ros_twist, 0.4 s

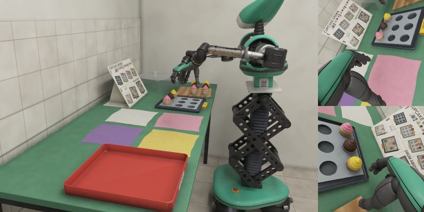R 540 -163 124, 1 0 -100, 73 69 1, 72, tips 15 3 125, 23 90 126, 6 90 125, -10 41 66, -21 39 60. L 396 370 234, -1 1 -100, -70 72 1, 96, tips 15 12 123, 21 -106 124, 4 -106 125, -13 -107 122, -28 -104 102. Base. Camera 241 1885 585, 20 -93 -30, -98 -22 2

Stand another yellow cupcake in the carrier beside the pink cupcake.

right_twist: {linear: {x: -0.070, y: -0.206, z: 0.001}, angular: {x: 0.00, y: 0.00, z: 0.00}}
right_gripper: {position: 0.072}
right_thumb: {thumb_x: 0.000, thumb_y: 0.000, thumb_z: 0.000}
right_index: {index_x: 0.000, index_y: 0.000, index_z: 0.000}
right_middle: {middle_x: 0.000, middle_y: 0.000, middle_z: 0.000}
right_ring: {ring_x: 0.000, ring_y: 0.000, ring_z: 0.000}
right_little: {little_x: 0.000, little_y: 0.000, little_z: 0.000}
left_twist: {linear: {x: 0.000, y: 0.000, z: 0.000}, angular: {x: 0.00, y: 0.00, z: 0.00}}
left_gripper: {position: 0.096}
left_thumb: {thumb_x: 0.000, thumb_y: 0.000, thumb_z: 0.000}
left_index: {index_x: 0.000, index_y: 0.000, index_z: 0.000}
left_middle: {middle_x: 0.000, middle_y: 0.000, middle_z: 0.000}
left_ring: {ring_x: 0.000, ring_y: 0.000, ring_z: 0.000}
left_little: {little_x: 0.000, little_y: 0.000, little_z: 0.000}
cmd_vel: {linear: {x: 0.000, y: 0.000}, angular: {z: 0.000}}
